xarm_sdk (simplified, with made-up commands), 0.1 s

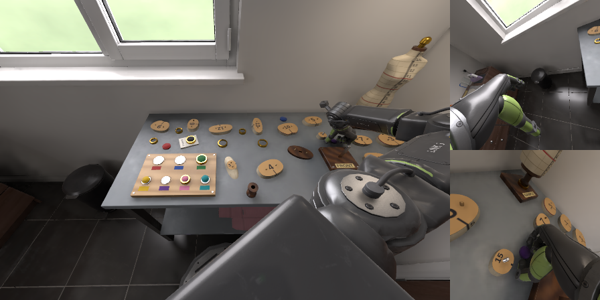R 192 -762 -4, 0 0 -100, -41 -91 0, 23, tips 17 20 107, 17 73 107, 7 44 74, -10 40 66, -21 39 59. L 422 417 362, 0 0 -100, -100 0 0, 96, tips 15 12 123, 21 -106 124, 4 -106 125, -13 -107 122, -28 -104 102. Base. Head -35 49. Camera 83 -45 523, 53 -37 -76, -57 -82 0
right.set_servo_cartesian([192.0, -762.2, -4.2, 179.8, 0.0, -24.2])
right.set_gripper_position(207)
right.move_thumb(16.7, 20.3, 106.6)
right.move_index(16.5, 73.3, 107.3)
right.move_middle(6.6, 44.0, 73.6)
right.move_ring(-9.5, 39.7, 65.8)
right.move_little(-21.0, 39.0, 59.3)
left.set_servo_cartesian([422.3, 417.1, 362.2, 180.0, 0.0, -90.0])
left.set_gripper_position(850)
left.move_thumb(15.0, 12.0, 123.1)
left.move_index(21.1, -105.7, 124.2)
left.move_middle(4.0, -106.2, 125.3)
left.move_ring(-12.5, -106.9, 121.5)
left.move_little(-28.1, -104.4, 102.2)
base.move(0.0, 0.0, 0.0)
head.move(-35.0, 49.3)

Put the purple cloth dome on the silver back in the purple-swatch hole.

right.set_servo_cartesian([192.5, -761.4, -5.7, 180.4, -0.1, -24.2])
right.set_gripper_position(205)
right.move_thumb(16.3, 19.9, 107.0)
right.move_index(16.4, 73.3, 108.1)
right.move_middle(6.6, 44.0, 73.7)
right.move_ring(-10.1, 40.3, 65.3)
right.move_little(-20.7, 39.0, 59.3)
left.set_servo_cartesian([422.4, 416.8, 362.2, 180.0, 0.0, -90.0])
base.move(-0.1, -0.1, 0.0)
